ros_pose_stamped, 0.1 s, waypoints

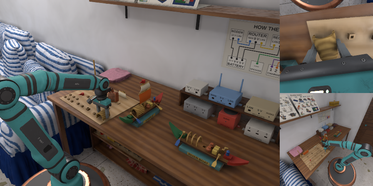R 392 44 808, 0 0 -100, -16 99 0, 56. Base. Camera -299 -938 1609, 63 61 -48, 69 -73 -1
pose: {position: {x: 0.3921, y: 0.0443, z: 0.8083}, orientation: {x: 0.082, y: -0.997, z: -0.002, w: 0.001}}
gripper: {position: 0.0563}
base: {forward: 0.0000, left: 0.0000, turn_left: 0.000}

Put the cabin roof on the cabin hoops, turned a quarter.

pose: {position: {x: 0.3919, y: 0.0299, z: 0.8656}, orientation: {x: 0.081, y: -0.997, z: -0.002, w: 0.001}}
gripper: {position: 0.0464}
base: {forward: 0.0000, left: -0.0004, turn_left: 0.000}
